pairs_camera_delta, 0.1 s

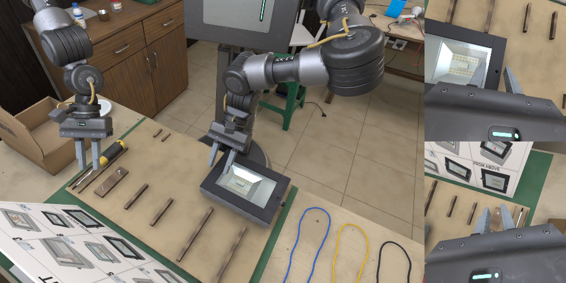R -311 58 645, -3 98 21, -100 -3 -1, 24. L 19 71 732, -31 92 26, -86 -39 34, 39. Base. Camera 651, 3 -68 -74

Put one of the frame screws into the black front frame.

R: position x=+1 y=+4 z=+5 grip=+14 | L: position x=+0 y=-5 z=-6 | base forward=+0 left=+0 turn_left=+0.0
